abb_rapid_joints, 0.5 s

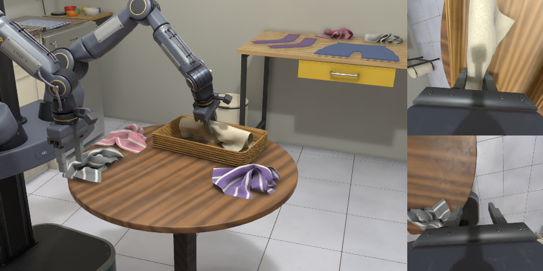R joints -8 23 -4 116 -26 46 20, 399 -200 132, 0 0 -100, 5 -100 0, 62. L joints 10 49 5 81 -58 59 27, 556 355 65, 2 41 -91, -4 -91 -41, 34. Torso joints 439. Camera 1275 -1134 731, -42 82 -39, 89 45 0
T_ROB_R: MoveAbsJ [-8.5,22.5,-4.1,115.6,-25.8,46.3,20.3], vmax, fine, tool0;
T_ROB_R: g_MoveTo 61.6;
T_ROB_L: MoveAbsJ [9.6,49.1,4.5,81.2,-58.4,59.2,26.8], vmax, fine, tool0;
T_ROB_L: g_MoveTo 34.1;
Set_torso [439.5];

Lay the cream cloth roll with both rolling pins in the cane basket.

T_ROB_L: MoveAbsJ [9.5,49.7,6.5,81.1,-55.4,59.1,26.4], vmax, fine, tool0;
T_ROB_L: g_MoveTo 24.3;
